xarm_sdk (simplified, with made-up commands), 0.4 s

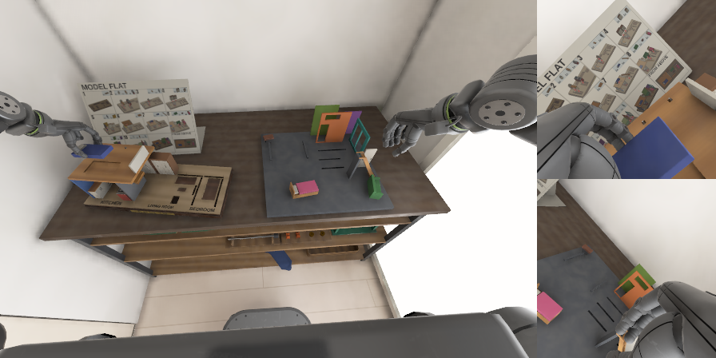R 445 -305 329, 0 0 -100, 98 18 0, 17, tips 13 25 105, 18 54 105, 4 54 105, -11 54 102, -23 56 92. L 601 513 221, -8 -3 -100, -98 16 8, 45, tips 13 -11 105, 20 -68 106, 6 -68 106, -8 -35 47, -18 -35 43. Base. Camera 129 -4 640, 61 -3 -79, -6 -100 0
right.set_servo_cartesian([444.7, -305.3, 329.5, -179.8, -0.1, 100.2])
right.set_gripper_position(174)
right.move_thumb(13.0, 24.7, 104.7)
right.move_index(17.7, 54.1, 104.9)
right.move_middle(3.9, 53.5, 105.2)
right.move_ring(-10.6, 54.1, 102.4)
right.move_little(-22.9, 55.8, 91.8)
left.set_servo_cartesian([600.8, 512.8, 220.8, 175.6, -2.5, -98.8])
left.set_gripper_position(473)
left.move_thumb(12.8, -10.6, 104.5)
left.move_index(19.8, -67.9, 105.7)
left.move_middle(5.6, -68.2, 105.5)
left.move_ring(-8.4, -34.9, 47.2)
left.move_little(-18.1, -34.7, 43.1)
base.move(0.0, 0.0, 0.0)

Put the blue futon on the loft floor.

right.set_servo_cartesian([443.9, -304.8, 330.0, -179.9, -0.1, 100.2])
right.set_gripper_position(177)
right.move_little(-22.8, 55.8, 91.8)
left.set_servo_cartesian([600.2, 513.3, 221.1, 175.6, -2.5, -98.8])
left.set_gripper_position(318)
left.move_thumb(14.4, -28.6, 101.5)
left.move_index(18.9, -57.3, 104.6)
left.move_middle(5.4, -58.4, 103.5)
left.move_ring(-8.5, -35.0, 46.9)
left.move_little(-17.7, -34.8, 43.2)
base.move(-1.1, -2.1, 1.4)
